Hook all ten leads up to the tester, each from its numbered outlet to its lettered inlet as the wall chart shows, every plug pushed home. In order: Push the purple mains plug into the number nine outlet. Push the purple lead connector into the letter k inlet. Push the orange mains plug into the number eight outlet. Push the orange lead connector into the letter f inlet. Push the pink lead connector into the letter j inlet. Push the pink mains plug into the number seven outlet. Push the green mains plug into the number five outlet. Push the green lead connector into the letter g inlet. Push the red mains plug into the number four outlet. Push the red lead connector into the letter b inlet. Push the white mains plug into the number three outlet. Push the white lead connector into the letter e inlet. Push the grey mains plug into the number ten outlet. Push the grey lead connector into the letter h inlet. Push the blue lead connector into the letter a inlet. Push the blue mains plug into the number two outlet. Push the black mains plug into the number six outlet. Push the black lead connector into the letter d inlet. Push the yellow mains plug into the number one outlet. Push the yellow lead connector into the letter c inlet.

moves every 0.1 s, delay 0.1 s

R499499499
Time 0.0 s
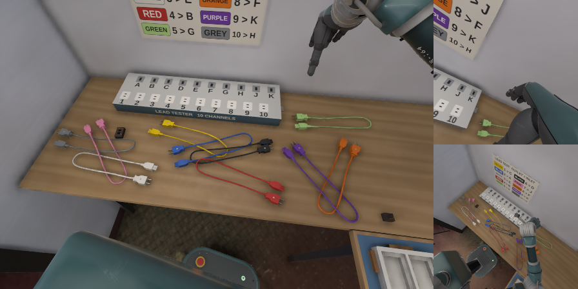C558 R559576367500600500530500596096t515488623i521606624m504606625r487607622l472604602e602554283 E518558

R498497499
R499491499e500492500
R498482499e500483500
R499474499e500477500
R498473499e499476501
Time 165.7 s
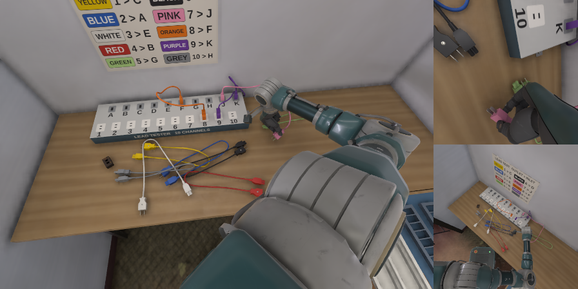C558 R560662370564568464471565570002t516535624i516559625m507545563r490543556l478542551e587591310 E455557

R500503499
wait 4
R500499498
hold
R500498498
hold
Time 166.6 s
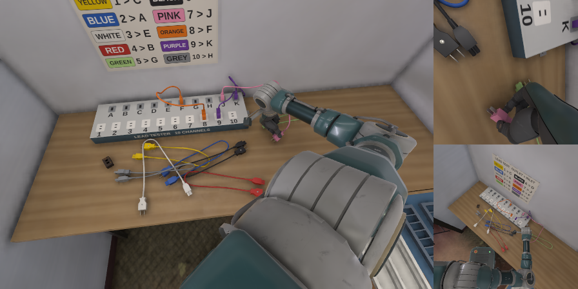C558 R560664370564568464470565570002t516535624i516559625m507545563r490543556l478542551e586592310 E455557

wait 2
R500500499t501514495i502487495
R500500499501501500500t500499500i500499500
Ri500501500
R499498499t501498500i500501500
R497490500t501499500i500502500
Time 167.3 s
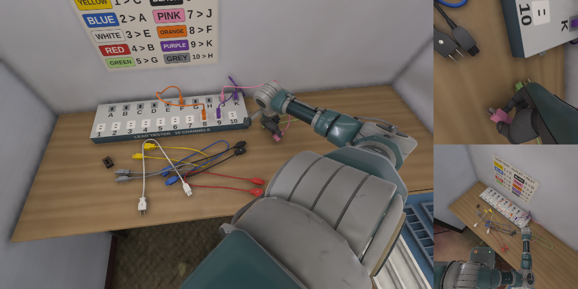C558 R560664370564568464471565571005t515533624i516560625m507545563r490543556l478542551e586592310 E455557

R496481502t501498500i500502500
R495477502t500491500i499509500m500498503r500499502l500499503
R495476501t500483500i500516499m500499503r500498506
R495476501i500518499m500499507l501498506
R495477502t500492500i500512499m500500506r500499503l500499504
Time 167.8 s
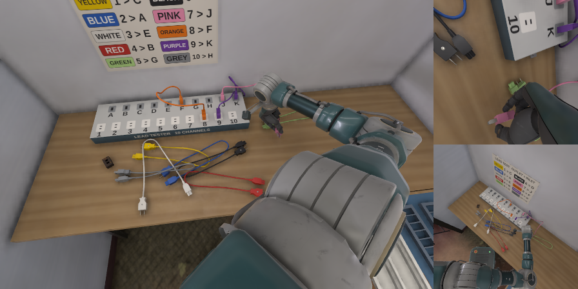C558 R558656371564568464471564571018t516524624i515570625m507544565r490541558l478541553e587589311 E455557

R497485501i500501500m499500506r500500502l500500503
Rm499500504r500500502l500500502
R500499498t500501500i500496501m500500503
Rm500500502r500500502l501500502
Rr500500502
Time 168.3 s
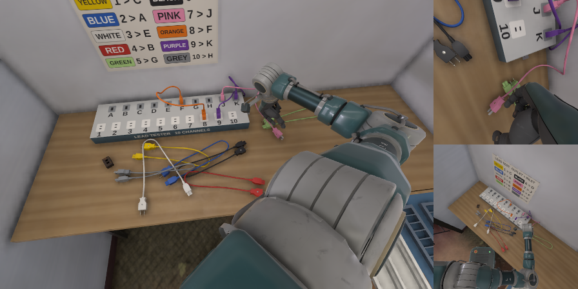C558 R557650372564568464471564571029t515516624i515578625m506544573r490540563l478540558e587587313 E455557

R500499497501502499500t500499500i500501500r500500502l500500501
R503496489505511499500l500499501
R506493479510519499500
R508491469513523498500
R509490463514524496500
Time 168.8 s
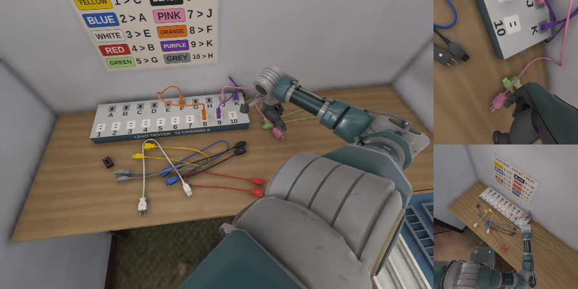C558 R558648368559570460482559578030t515516624i515578625m506544574r490540566l478539560e590588308 E455557

R508491465513525494500
R507493472512525493500
R505496481511524493500
R504499487511524492500
R503502493510524490500e492509505
